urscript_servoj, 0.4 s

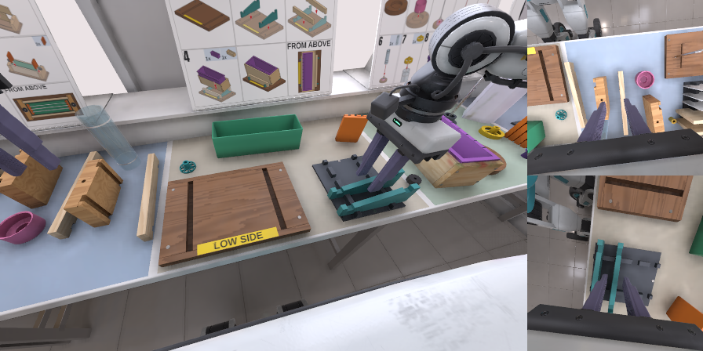R joints 134 71 -123 126 -74 89 -40, 347 -309 55, 0 0 -100, 100 1 0, 36. L joints 135 54 -122 94 115 -94 37, 455 330 143, 0 0 -100, -6 100 0, 42. Torso joints 234. Base. Head -13 50. Camera 145 -17 378, 63 -14 -77, -22 -97 0
servoj([2.3353, 1.2413, -2.1498, 2.1982, -1.2976, 1.5617, -0.6986]) # right
rq_move(183) # right
servoj([2.3584, 0.9395, -2.1325, 1.6452, 2.0076, -1.6462, 0.6512]) # left
rq_move(171) # left
set_torso([0.234])
set_base([0.000, 0.000, 0.0000])
set_head([-0.2269, 0.8734])

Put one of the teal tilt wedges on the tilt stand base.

servoj([2.2510, 1.2544, -2.1284, 2.2148, -1.3568, 1.5269, -0.6857]) # right
set_base([0.000, 0.000, -0.0005])
set_head([-0.2243, 0.8721])
